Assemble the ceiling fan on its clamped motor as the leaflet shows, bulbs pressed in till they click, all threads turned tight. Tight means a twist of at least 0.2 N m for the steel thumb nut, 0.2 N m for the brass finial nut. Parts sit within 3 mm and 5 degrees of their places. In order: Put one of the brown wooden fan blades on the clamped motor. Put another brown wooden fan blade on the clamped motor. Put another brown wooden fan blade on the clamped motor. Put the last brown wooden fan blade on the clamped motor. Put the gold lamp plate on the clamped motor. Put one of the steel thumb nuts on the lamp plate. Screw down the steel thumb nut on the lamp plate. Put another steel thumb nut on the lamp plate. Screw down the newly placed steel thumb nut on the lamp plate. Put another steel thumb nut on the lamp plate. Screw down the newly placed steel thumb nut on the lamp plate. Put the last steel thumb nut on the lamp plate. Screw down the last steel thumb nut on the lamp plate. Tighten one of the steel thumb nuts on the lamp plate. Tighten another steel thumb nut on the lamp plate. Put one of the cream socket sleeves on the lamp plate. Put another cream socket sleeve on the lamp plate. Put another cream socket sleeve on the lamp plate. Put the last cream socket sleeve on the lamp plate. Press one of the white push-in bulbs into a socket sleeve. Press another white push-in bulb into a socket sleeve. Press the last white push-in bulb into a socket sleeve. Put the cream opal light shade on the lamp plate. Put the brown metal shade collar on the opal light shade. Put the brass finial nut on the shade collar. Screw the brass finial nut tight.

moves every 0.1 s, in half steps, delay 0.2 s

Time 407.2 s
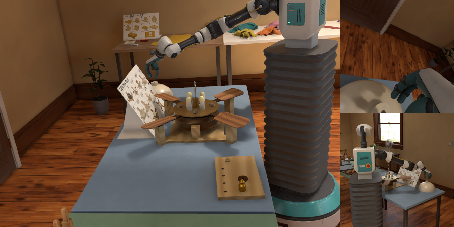C522 R459653781500600500420500560031t515524625i524570625m506570625r490540566l479539559e559592787

R504494498
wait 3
R504522498t500493500i500506500m500506500
R504546496t500488500i500511500m500511500
R506556494500500497500
R504542496
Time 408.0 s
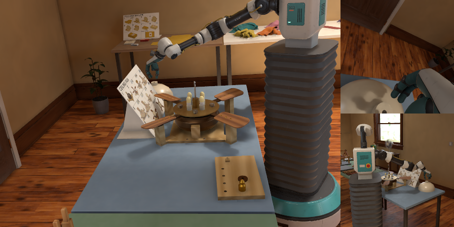C522 R459656781500600500420500560037t515521625i524573625m506573625r490540566l479539559e559594786

R504522498
hold
hold
hold
R504496498t500508500i500494500m500494500
Rt500514500i500488500m500488500
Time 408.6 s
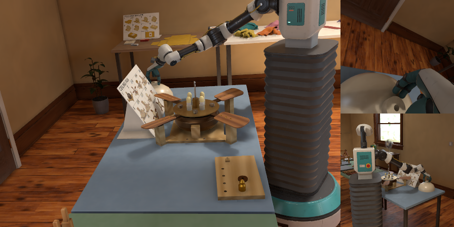C522 R459664781501600500420501560054t515512625i524581625m506581625r490540566l479539559e559602778

Ri500488500m500488500
Ri500492500m500491500
Rt501506498i499499499m500498498r500500499
Rt502516495i499495498m500494497r500500497l500500498
Rt502525492i498490497m500490495
Rr500500497l501500497
